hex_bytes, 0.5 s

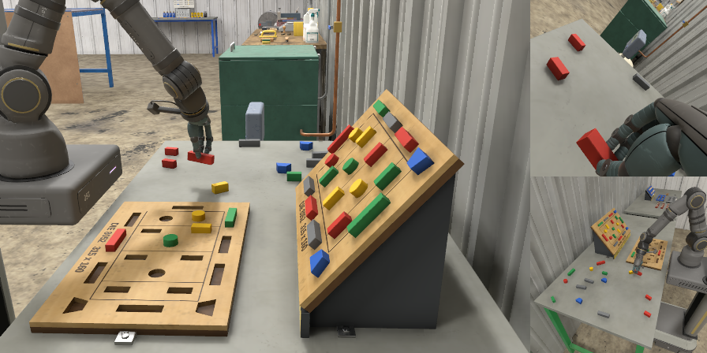R -157 351 1138, 0 100 0, 26 0 97, 10, tips 13 25 104, 18 48 105, 3 47 105. Base. Camera 433, 0 34 94, 100 1 0

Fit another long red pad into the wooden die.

6E921183D8057F9654FFF7ED8047FD800800800800800800800800800
